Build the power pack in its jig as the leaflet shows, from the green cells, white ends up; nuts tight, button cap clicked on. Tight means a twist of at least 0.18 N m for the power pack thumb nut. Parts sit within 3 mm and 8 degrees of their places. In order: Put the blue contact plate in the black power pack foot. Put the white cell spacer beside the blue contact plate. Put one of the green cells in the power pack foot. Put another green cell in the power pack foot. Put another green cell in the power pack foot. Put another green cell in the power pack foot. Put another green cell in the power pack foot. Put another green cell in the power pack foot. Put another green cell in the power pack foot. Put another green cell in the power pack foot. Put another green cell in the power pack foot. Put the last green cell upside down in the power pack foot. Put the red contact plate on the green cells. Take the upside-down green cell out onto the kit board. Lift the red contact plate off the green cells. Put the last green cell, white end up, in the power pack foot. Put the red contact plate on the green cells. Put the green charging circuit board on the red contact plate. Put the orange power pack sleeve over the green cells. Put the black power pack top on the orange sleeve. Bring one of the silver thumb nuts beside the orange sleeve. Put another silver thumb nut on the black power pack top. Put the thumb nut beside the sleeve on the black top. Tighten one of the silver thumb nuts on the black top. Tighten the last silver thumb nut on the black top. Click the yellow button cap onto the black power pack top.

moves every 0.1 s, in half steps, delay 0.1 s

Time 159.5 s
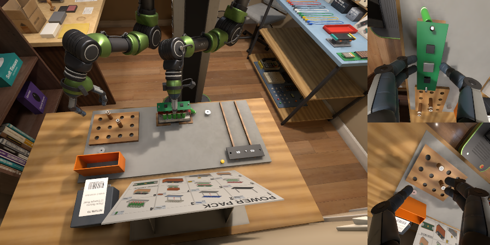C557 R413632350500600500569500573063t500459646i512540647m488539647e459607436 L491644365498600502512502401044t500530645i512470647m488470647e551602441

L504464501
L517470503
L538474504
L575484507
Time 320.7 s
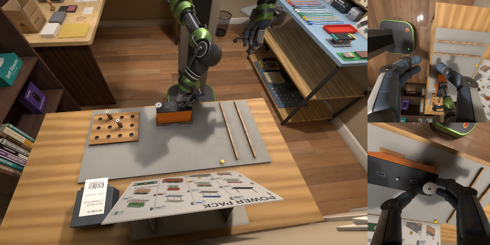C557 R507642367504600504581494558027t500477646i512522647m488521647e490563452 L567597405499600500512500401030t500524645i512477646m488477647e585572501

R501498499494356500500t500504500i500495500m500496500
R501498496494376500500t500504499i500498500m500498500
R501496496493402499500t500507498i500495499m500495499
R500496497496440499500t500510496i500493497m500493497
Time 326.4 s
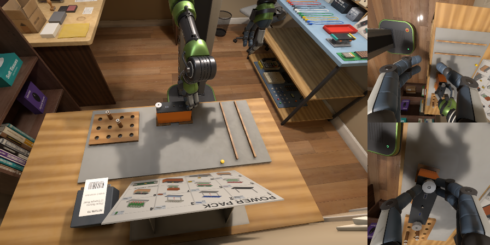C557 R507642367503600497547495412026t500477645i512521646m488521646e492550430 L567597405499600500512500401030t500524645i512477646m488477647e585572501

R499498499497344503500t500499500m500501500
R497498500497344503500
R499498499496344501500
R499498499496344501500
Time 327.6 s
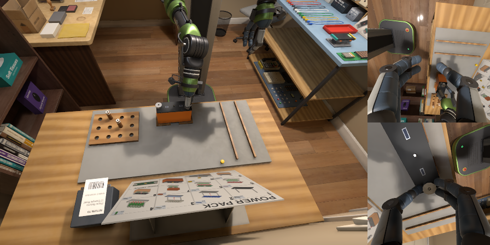C557 R507642367500600505508495600022t500480646i512518646m488519646e484568462 L567597405499600500512500401030t500524645i512477646m488477647e585572501

R500498500t500507497i500497498m500496498
Rt500508497i500495498m500494498
Rt500504499i500498500m500496499
Rt500504499i500497500m500495499
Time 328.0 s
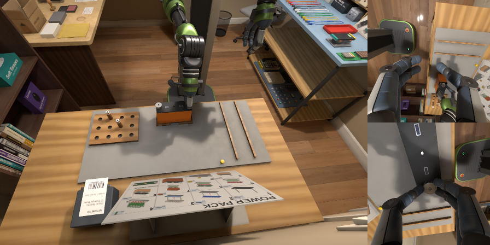C557 R508642366500600504497496600019t500483644i512518645m488520646e483568463 L567597405499600500512500401030t500524645i512477646m488477647e585572501

R499498501500512500500t500507498i500495499m500492498
R499498504500546500500t500513495i500490497m500487496
R497498503500584500500
R497498503500616500500t500513495
R497498503500636500500
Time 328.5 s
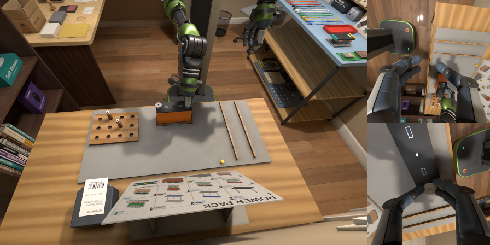C557 R507642367501600504517496599017t500483644i512516645m488518646e484568463 L567597405499600500512500401030t500524645i512477646m488477647e585572501

R499498501499646501500
R499498501500650503500t500514495i500491497m500487496
R499496501500650503500t500516494i500489496m500486495
R499496501500650503500m500485495
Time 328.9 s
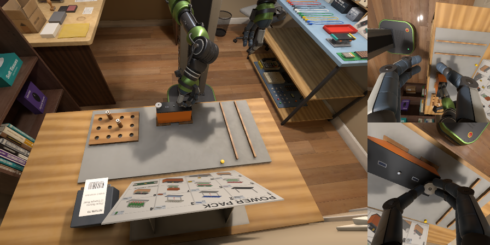C557 R507642367504600502581495558017t500483644i512516645m488518646e489565454 L567597405499600500512500401030t500524645i512477646m488477647e585572501

R500498503501650501500t500515494
R499496501501652501500t500514494i500489496m500486495
R500498503501652501500
R500496503503652500500t500513495i500490497m500487496
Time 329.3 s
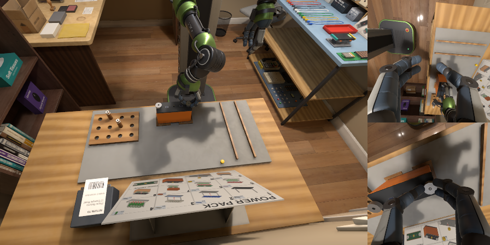C557 R507642367504600498597496477016t500484644i512516646m488519646e493557441 L567597405499600500512500401030t500524645i512477646m488477647e585572501

R500498503501650499500
R500498503501650499500i500490496
R499498501501652499500t500512495
R499498501501652499500t500514495i500489496m500487495
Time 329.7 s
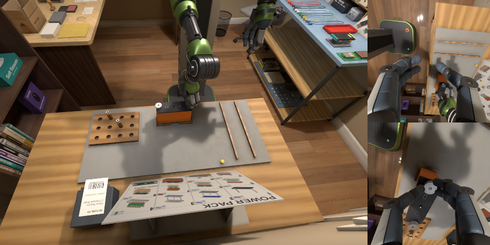C557 R508642367502600496556496417016t500484644i512516646m488519646e493550430 L568597405499600500512500401030t500524645i512477646m488477647e585572501

R499498501500652497500t500520491i500484494m500482493
R497498500500652497500t500522490i500483493m500481492
R497498500499652496500
R497498500499652496500m500482493
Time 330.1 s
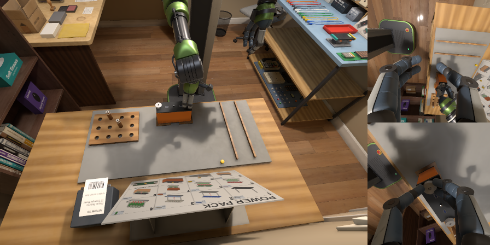C557 R508642367497600496465495406016t500483644i512515645m488517646e487552432 L568597405499600500512500401030t500524645i512477646m488477647e585572501

R497498500499638496500
R499498501499622496500
R497498500499606496500
R497500500497598497500
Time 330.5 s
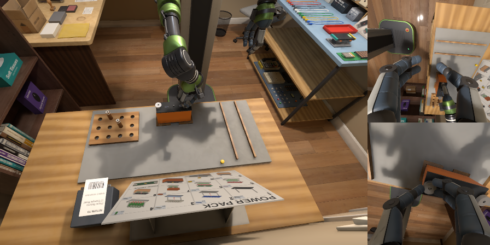C557 R508642367496600499409496458016t500483644i512515645m488517646e482560442 L567597405499600500512500401030t500524645i512477646m488477647e585572501

R499498499499596499500i500485494
R497498500499594499500
R497498500499594499500
R496498499496594499500
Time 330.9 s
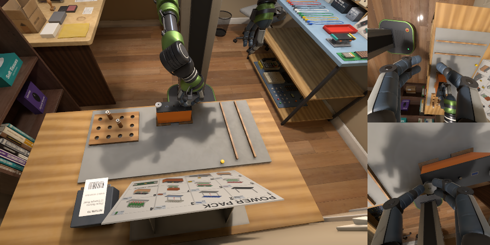C557 R508642367496600502401496511016t500483644i512515645m488517646e481564451 L567597405499600500512500401030t500524645i512477646m488477647e585572501

R496498499496596499500
R496498499496594499500
R497498500496572499500t500521491i500487495m500482493
R499498499497544500500
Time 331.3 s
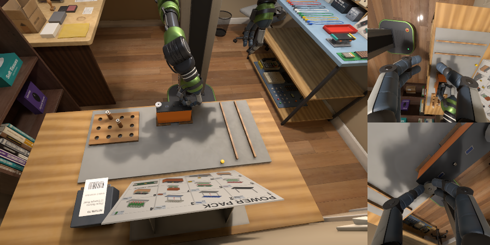C557 R508642367497600503419496559016t500483644i512514645m488518646e481567459 L567597405499600500512500401030t500524645i512477646m488477647e585572501

hold
Rt500518492i500491496m500479492
Ri500492497
Rt500517493i500493497m500480492
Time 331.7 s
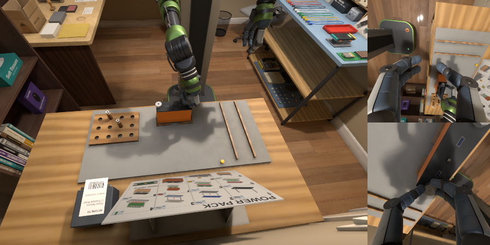C557 R507642367498600503432496573014t500485644i512512645m488520647e481568461 L567597405499600500512500401030t500524645i512477646m488477647e585572501

R503498503
Rt500509496i500496498m500489496
Rt500501500i500499500m500499500
Rt500499500i500501500m500501500
Rt500498500i500502500m500502500
Rt500497500i500503500m500503500
Rt500495500i500507500m500504500
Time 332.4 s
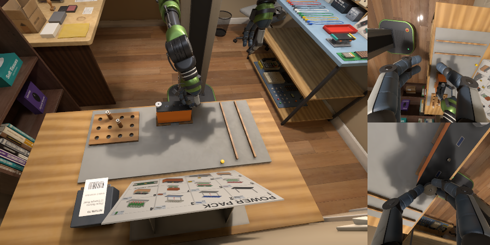C557 R507642366497600503432496573018t500482644i512514645m488522647e481568461 L567597405499600500512500401030t500524645i512477646m488477647e585572501

Rt500494501i500510501
Ri500511502m500500499
Rt500497501i500506501
Ri500502501m500499500
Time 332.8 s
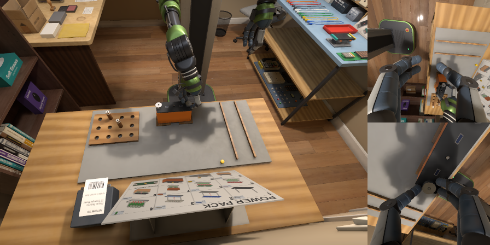C557 R508642367498600503432496573031t500476645i512524646m488525647e481568461 L567597405499600500512500401030t500524645i512477646m488477647e585572501

R500494500500490500500t500501500i500498500m500499500
R499486501500468500500t500505498i500495499m500496499
R499478501500438503500t500501500i500498500m500499500
R499474501503402506500
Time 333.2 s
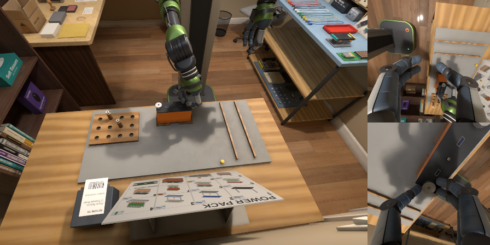C557 R508641367497600503425496566027t500478645i512522646m488522646e481568461 L567597405499600500512500401030t500524645i512477646m488477647e585572501

R497474500504378510500t500498501
R490478499503362514500
R484480499501358518500
R479482501497356520500
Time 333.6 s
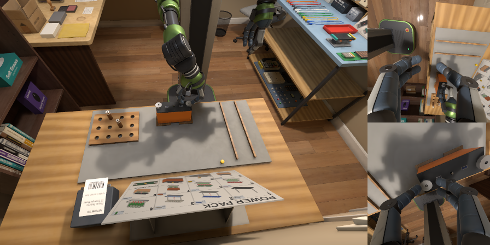C557 R506637366489599499401489506029t500476645i512523647m488523646e481565453 L567597405499600500512500401030t500524645i512477646m488477647e585572501

R470484502494356520500
R459490502493356516500
R448494499493356513500
R439498499494356509500
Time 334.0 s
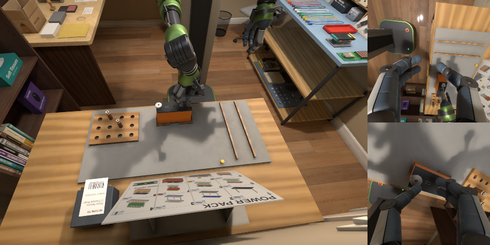C557 R501635366485598484429478433029t500476645i512523647m488523646e483562447 L567597405499600500512500401030t500524645i512477646m488477647e585572501

R438498497494356506500
R438498497497356503500
R441498497500356503500
R442498496503356503500
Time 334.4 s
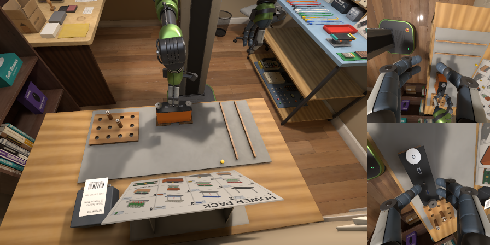C557 R491635364501596474501474404029t500476645i512523647m488523646e481562447 L567597405499600500512500401030t500524645i512477646m488477647e585572501

R443498495506356506500
R446498495507356507500
R452500495507356513500
R462500496506356514500
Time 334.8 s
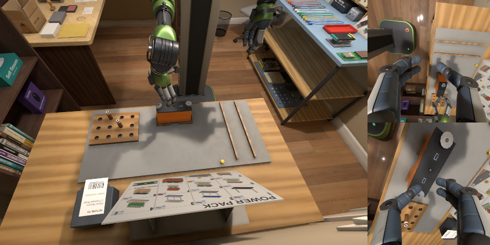C557 R483635363518597485571477434029t500476645i512523647m488523646e479562445 L567597405499600500512500401030t500524645i512477646m488477647e585572501

R470500496504356518500
R477500497500356523500
R484500499496356524500
R487502499492354523500
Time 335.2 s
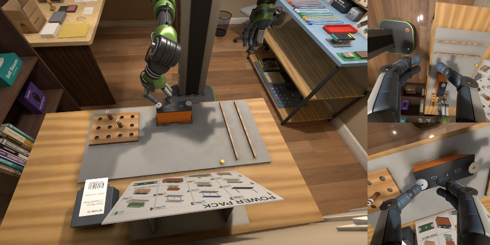C557 R478636363514599501599486506029t500476645i512523647m488523646e479563447 L567597405499600500512500401030t500524645i512477646m488477647e585572501

R489502500489354517500
R489502500487354513500
R489500500487366510500
R490498499489388506500
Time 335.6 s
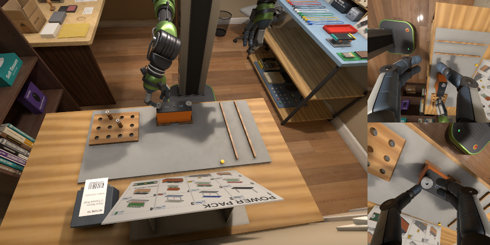C557 R476636363503600504563495577029t500476645i512523647m488523646e478567458 L567597405499600500512500401030t500524645i512477646m488477647e585572501

R494498497490420501500
R496500499494454500500
R500502500
R501502501
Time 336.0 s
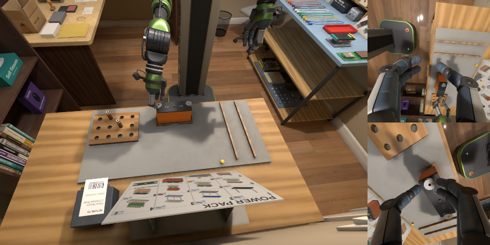C557 R474636362500600501524500597029t500476645i512523647m488523646e476569465 L567597405499600500512500401030t500524645i512477646m488477647e585572501

hold
hold
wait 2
R501508504
R503516503t500504500i500496500m500496500
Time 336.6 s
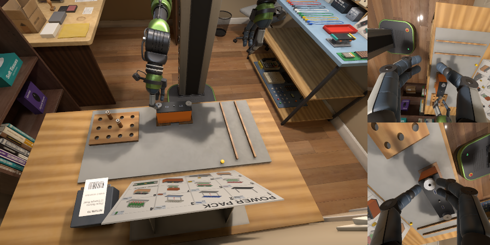C557 R475637362500600500523500597029t500476645i512523647m488523646e476569465 L567597405499600500512500401030t500524645i512477646m488477647e585572501

R504524504t500505500i500495500m500495500
R503522503499504499500
R500516503499524499500t500502499i500498499
R499508504500552500500t500505498i500496499m500496499
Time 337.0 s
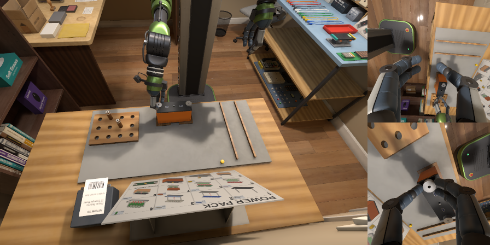C557 R475640362500600500523500597021t500480645i512519647m488519646e476569465 L567597405499600500512500401030t500524645i512477646m488477647e585572501

R499504504500588500500t500506498i500495499
R499502504500616500500t500508498m500496499
R500500503500638500500i500496499m500495499
R500498503501650501500t500509497m500494498
